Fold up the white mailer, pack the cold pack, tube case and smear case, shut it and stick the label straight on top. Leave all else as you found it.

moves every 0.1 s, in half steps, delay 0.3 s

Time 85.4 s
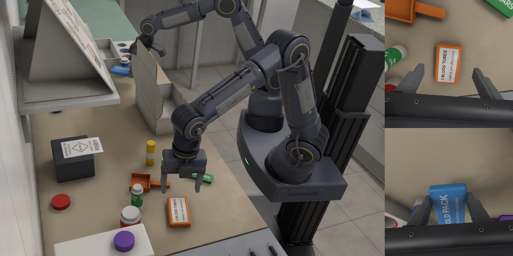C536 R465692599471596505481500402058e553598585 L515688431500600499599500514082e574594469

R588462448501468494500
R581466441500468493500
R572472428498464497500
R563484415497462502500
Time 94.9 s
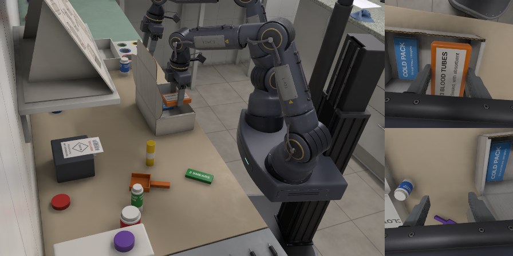C536 R476665594484598493541500409066e562594590 L507682537500600500542500409057e574599504

L497578495
L501580497
R502496499 L501566497
L501546497500500500510
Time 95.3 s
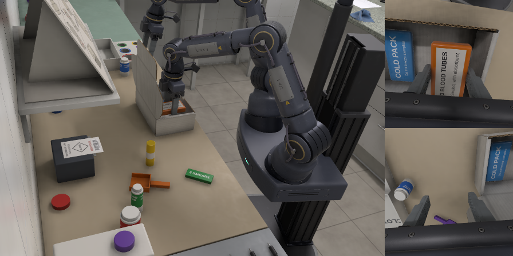C536 R476665594484598493541500409066e562594590 L504693535500600500542500409057e570602506

L502520499500500500509
L503506501
hold
hold
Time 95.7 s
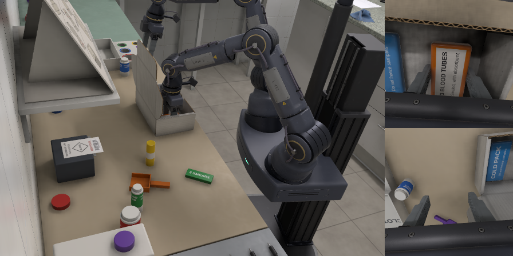C536 R475664594484598493541500409066e562594590 L503706535500600499542499409057e566607509

hold
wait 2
L503468498
L503434498
L502408499
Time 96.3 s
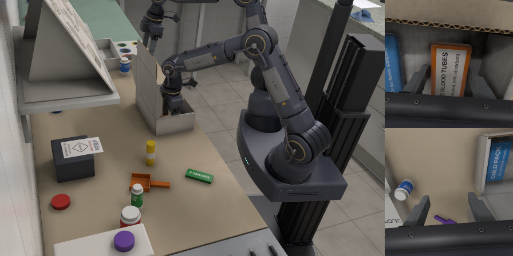C536 R475665594484598493541500409066e562594590 L503706535500600500542500409066e566607509

L504400495499498503504
L512412475498492504500
L526434452496482505512
L539466421493470507500
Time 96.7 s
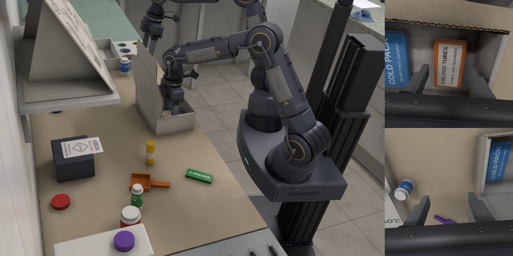C536 R476664594484598493541500409066e562594590 L504692535500600500542500409066e571602505

L549488400491462511508
L552502386489458512500
L552506383488458511508e561472469
L552512386488458511500e554480476
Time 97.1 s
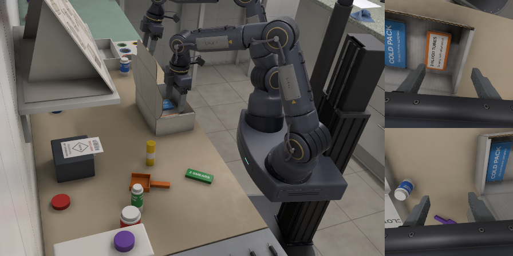C536 R476665594484598493541500409066e562594590 L509681523495600496556499417085e583593498

L551518389487458509508e546484479
L552520386487456509500e540488481
L552520386487458509508e535490484
L555518384487456509500
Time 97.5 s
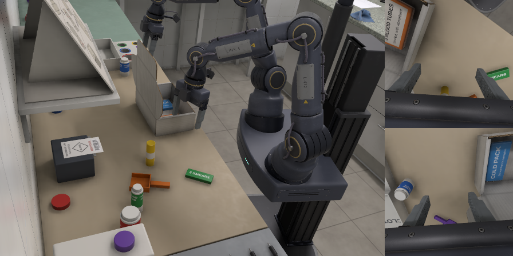C536 R476664594484598493541500409066e562594590 L520683500490598485578499438101e595588491

L550516395487460509500
L530510434492474506500
L513502472
hold
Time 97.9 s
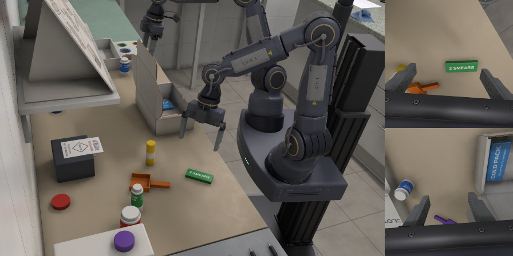C536 R476664594484598493541500409066e562594590 L531687476491596474594500465110e602586488

hold
hold
hold
L501500502
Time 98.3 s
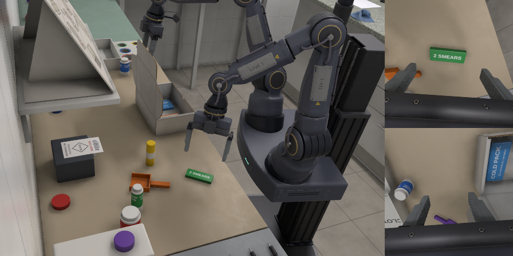C536 R475664594484598493541500409066e562594590 L533688470491595470596500473110e602586488

hold
hold
hold
L498520489500502500493
L493542478
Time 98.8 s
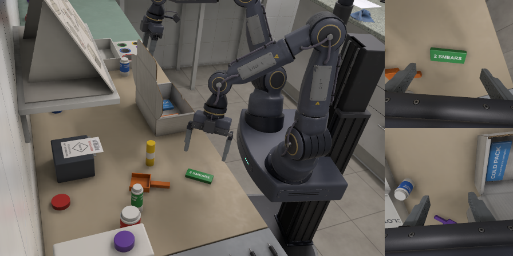C536 R476664594484598493541500409066e562594590 L533688471491595470596500473110e602586488

L492560474499502498500
L493564478500502500500
L497558488500502500495
L501548494
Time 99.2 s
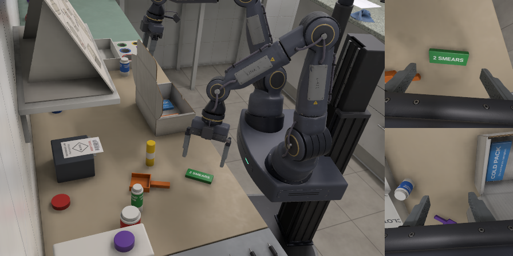C536 R475664594484598493541500409066e562594590 L532695467492595470596500472103e595588490

L502526499
L502510499501500502500
hold
L503498501500500500493
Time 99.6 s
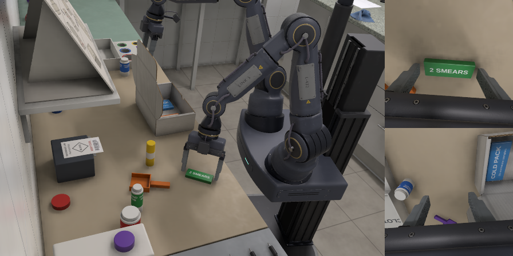C536 R475664594484598493541500409066e562594590 L531706466491595470596499471098e587591494

L502498499500500500500
L502498499500500500493
hold
L502498499500500500493
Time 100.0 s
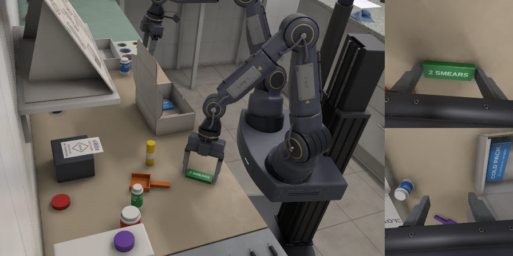C536 R476664594484598493541500409066e562594590 L531706466491595470596500471091e587591494

hold
hold
hold
L503472501
L501446502
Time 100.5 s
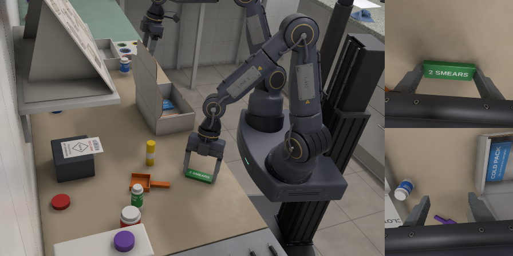C536 R476664594484598493541500409066e562594590 L531706465491595470596500471085e587591494

L497428514501504502500
L489430531500508500500
L479442562498518501500
L468460589498524501500
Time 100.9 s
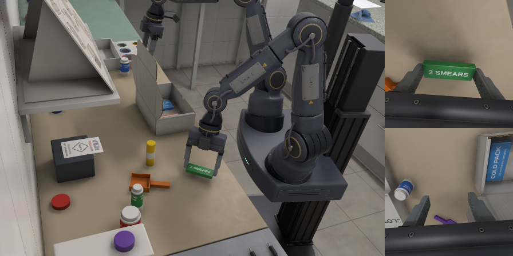C536 R476664594484598493541500409066e562594590 L531697467491595471595500470085e594588490

L463470604501528502500
L463472604501528502500
L465472605501530502500
L466472604501528502500
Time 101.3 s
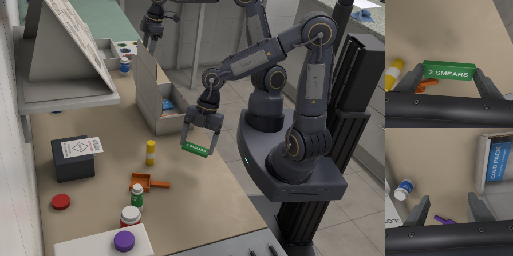C536 R475665594484598493541500409066e562594590 L525687483486595472590500456085e598588493

L465474605501528502500
L463478604501528502500
L463486607500530500500
L465492605499528498500
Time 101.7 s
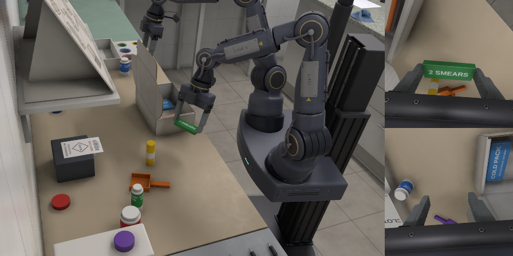C536 R476664594484598493541500409066e562594590 L517681505479595475579501438085e596590500

L463498607499528498500
L463502604500528500500
L463506604502528499500
L465506605502526499500
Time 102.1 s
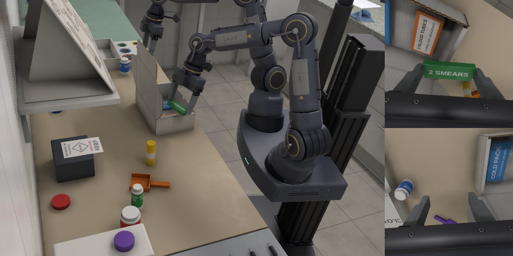C536 R475665594484598493541500409066e562594590 L509680528476595479564499423085e589595509

L465506605503526501500
L466508600501526502500
L481504561501516502500
L493502522
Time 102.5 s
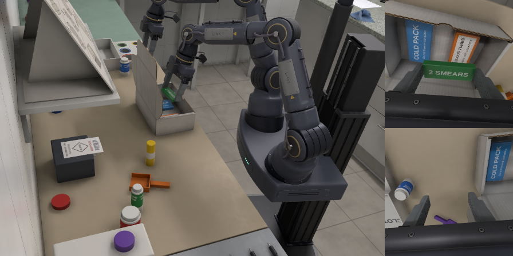C536 R475665594484598493541500409066e562594590 L501681551473595485548499412085e580604519

hold
L502498496500500500500
hold
hold
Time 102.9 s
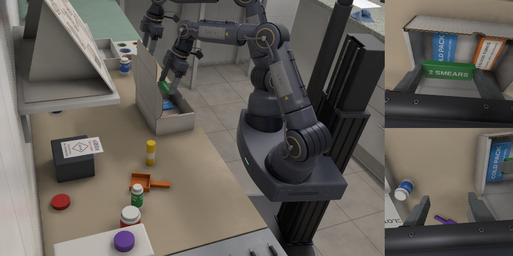C536 R476664594484598493541500409066e562594590 L498682559472595487542500409085e577608522

hold
hold
hold
L502496496
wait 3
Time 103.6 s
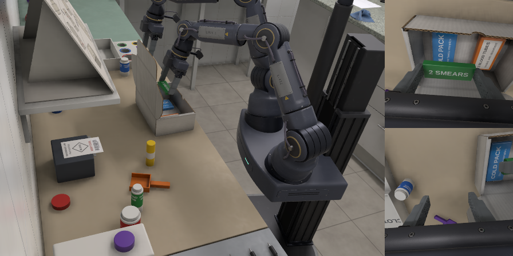C536 R475665594484598493541500409066e562594590 L498682559472595487542500409085e577608522

L487512492
L477532487
L479562487
L493582493
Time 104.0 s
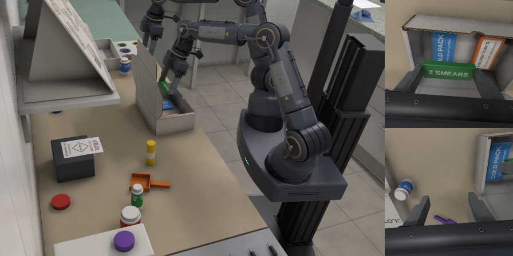C536 R476664594484598493541500409066e562594590 L497682558472595487541500409085e576608522

L501576497
L503558498500500500510e493522519
L502530499500500500509
hold
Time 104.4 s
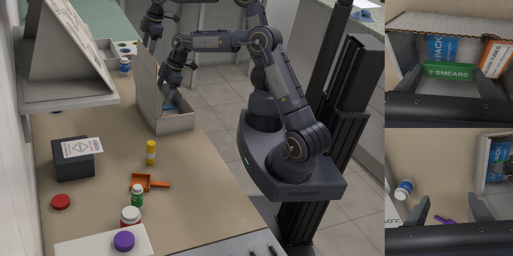C536 R475665594484598493541500409066e562594590 L494697556472595486542499409085e572613525

hold
hold
hold
hold
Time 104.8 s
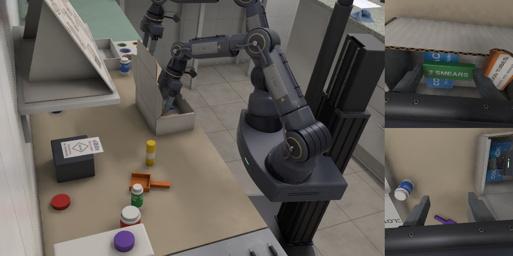C536 R476664594484598493541500409066e562594590 L494701556472595486542499409094e572615527

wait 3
R503494498 L502494499
R503484498e496486498 L502484499e500486500
R502470499e496470498 L503470498e500470500
R501456497e496458498 L503456498e499458498
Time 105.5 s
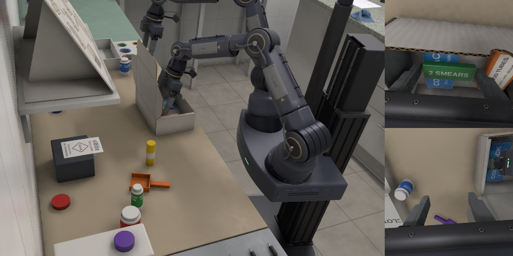C536 R476664594484598493541500409066e562594590 L494701556472595486542499409094e572615526

R503446498e497456499 L502446499e501454497
R503442498e500456500 L502442499e501452497
R502448499e498458501 L502448499e500456500
R502456499e497460499 L502456499e498458501
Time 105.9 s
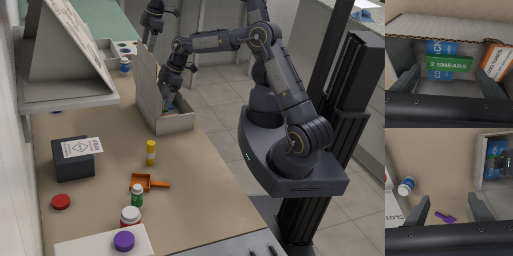C536 R475656594484598493541500409066e562587589 L494693556472595486542499409094e572607526

R502458499e497458499 L502458499e498458501
R503456498e497458499 L503458498e498458501
R503456498e497458499 L503458498e500458500
R503454498e497458499 L502454499e500458500
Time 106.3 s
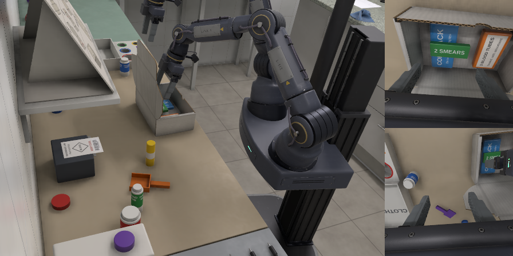C536 R475646594484598493541500409066e562577589 L494683556472595486542499409094e572597526

R503456498e497458499 L502454499e499458498
R503462498e497458499 L502462499e498460501
R503478498e494468499 L503478498e497472502
Le497488502
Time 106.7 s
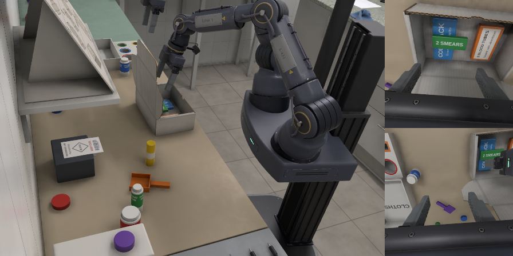C536 R475637594484598493541500409066e562568589 L494674556472595486542499409094e572588526

hold
R502496499
hold
hold
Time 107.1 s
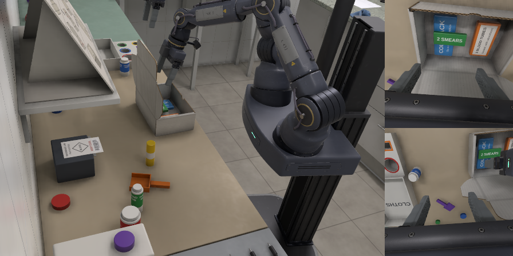C536 R476635594484598493541500409066e562564589 L494671556472595486542499409094e572585526

R495494482501488502500 L510480472499512503497
R488488465501474504497 L517460443496524505493
R483484446499464506500 L527442417493534504500
R483482442500460507500 L532436407492538506500
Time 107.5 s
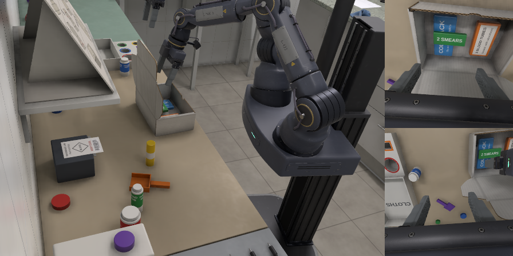C536 R475634593484598492544500410066e562564589 L494670555471595487539499408094e573583525

R480482441500458507500 L531434402492540506500
R481480438500458507494 L529438399492542506493
R479482440498458508500 L519442396493546504500
R479482440498460508500 L508450393493548504492
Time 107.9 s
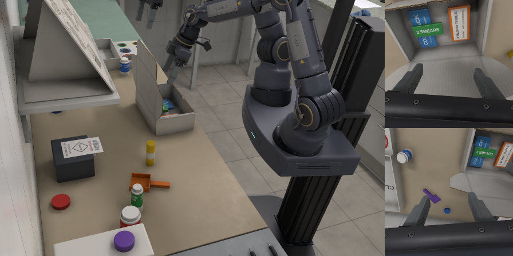C536 R471631582483598488567502425063e559565588 L500658537464593491514496401087e582567509

R479484440500458507500 L494460391495552503500
R479486437500458507497 L484472390498554504496
R478490438498460508500 L473484391501554504500
R478494438499460510500 L468492391502554503495
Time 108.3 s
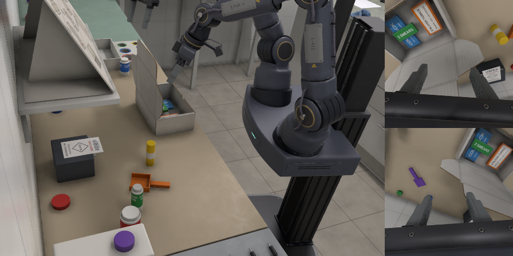C536 R466628569482597482586506449059e555567585 L502648515460591501479491403072e588559483

R478496438499460510500 L467498392503554505500
R477496436499458510497 L467500390503554508496
R478496438499458510500 L472500389503552512500
R479496440501460509500 L476500389504550514495
